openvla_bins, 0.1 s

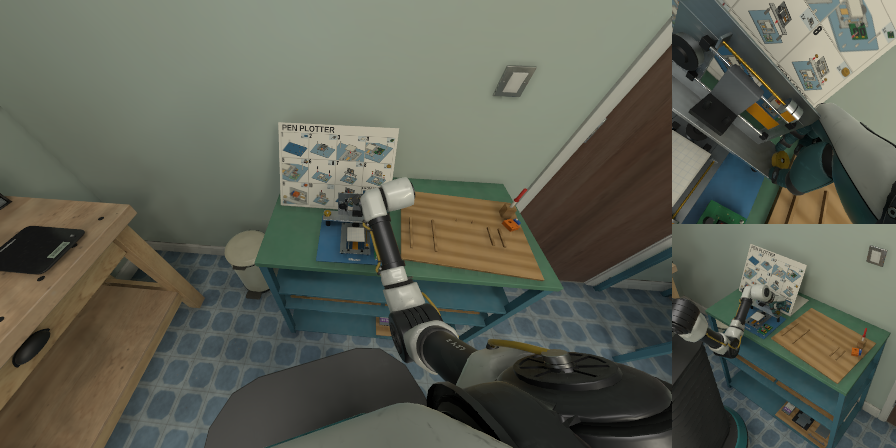R 167 -34 788, 14 62 77, 2 -78 62, 12, tips 14 26 125, 18 62 128, 7 44 75, -10 42 67, -22 40 60. Base. Head -15 48. Camera 655, 1 -65 -76

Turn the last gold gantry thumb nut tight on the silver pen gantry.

128 128 128 128 128 128 21 127 123 129 127 133 129 128 128 128 128 128 128 128 128 128 128 128 128 128 128
